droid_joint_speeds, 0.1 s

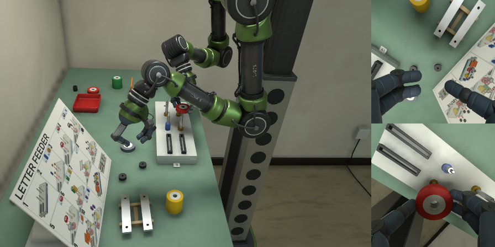R joints -46 -24 139 42 -106 111, 180 -16 151, 0 0 -100, 65 -76 0, 50, tips 0 -33 145, 12 33 146, -12 34 146. L joints 0 -20 141 -21 -86 -152, 361 258 177, 0 0 -100, 84 54 0, 32, tips 0 25 130, 12 -24 131, -12 -24 131. Torso joints 681. Base. Camera 324 1027 773, -13 -82 -55, -99 9 9

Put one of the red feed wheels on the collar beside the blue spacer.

[-0.05, 0.00, -0.16, -0.06, 0.10, -0.05, 0.72, 0.000, 0.000, 0.000, 0.000, 0.000, 0.000, 0.000, 0.000, 0.000, 0.00, 0.00, 0.00, 0.00, 0.00, 0.00, 0.75, 0.000, 0.000, 0.000, 0.000, 0.000, 0.000, 0.000, 0.000, 0.000, 0.000, 0.000, 0.000, 0.00]
